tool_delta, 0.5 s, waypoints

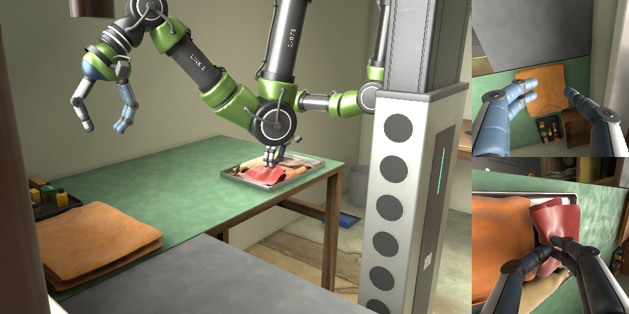R 122 475 1411, -40 80 -44, -54 -59 -60, 0, tips 0 -6 146, 12 8 147, -12 6 148. L -259 179 789, -12 99 -7, -83 -14 -54, 40, tips 0 29 145, 12 -28 147, -12 -28 147. Base. Camera 534, 0 30 95, 100 1 0

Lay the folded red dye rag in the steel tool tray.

R501482496491499500500t500519490i500485493m500484492 L500500500500500500499t500500500i500500500m500500500 B500500500
